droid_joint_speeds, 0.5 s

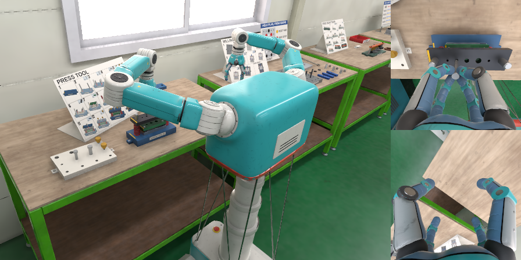R joints 79 75 -52 116 105 -103 69, 394 -294 214, -1 -1 -100, 99 -13 -1, 94, tips 0 -53 123, 53 0 123, 0 54 123, -54 0 123. L joints 89 59 -71 101 -81 94 12, 468 224 176, 1 2 -100, 67 -74 -1, 8, tips 0 11 123, 12 0 124, 0 -11 124, -10 0 123. Torso joints 429. Base. Camera -527 927 801, 59 -61 -53, -69 -72 7

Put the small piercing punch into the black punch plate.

[0.00, 0.00, 0.00, 0.00, 0.00, 0.00, 0.00, 0.26, 0.000, 0.000, 0.000, 0.000, 0.000, 0.000, 0.000, 0.000, 0.000, 0.000, 0.000, 0.000, -0.02, -0.01, -0.01, 0.00, -0.02, -0.02, 0.00, 1.00, 0.000, -0.002, -0.004, -0.004, 0.000, -0.004, 0.000, 0.004, -0.004, 0.004, 0.000, -0.004, 0.000, 0.000, 0.000, 0.000]
